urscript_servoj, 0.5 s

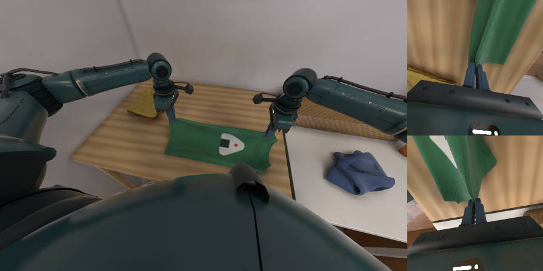R joints 80 36 -86 97 82 -89 -31, 473 -144 868, 0 0 -100, 100 3 0, 4. L joints 76 52 -81 102 82 -90 -38, 460 245 870, -1 0 -100, -100 -4 1, 5. Torso joints 355. Base. Head 14 53. Camera 101 18 1275, 59 15 -79, 25 -97 0
servoj([1.3989, 0.6287, -1.5092, 1.6864, 1.4312, -1.5483, -0.5473]) # right
rq_move(246) # right
servoj([1.3296, 0.9052, -1.4182, 1.7776, 1.4279, -1.5666, -0.6676]) # left
rq_move(243) # left
set_torso([0.355])
set_base([0.000, 0.000, 0.0000])
set_head([0.2483, 0.9186])

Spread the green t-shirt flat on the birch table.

servoj([1.4456, 0.6791, -1.4955, 1.8204, 1.4795, -1.5934, -0.4659]) # right
rq_move(249) # right
servoj([1.3860, 0.9664, -1.4190, 1.9056, 1.4836, -1.6088, -0.5990]) # left
rq_move(240) # left
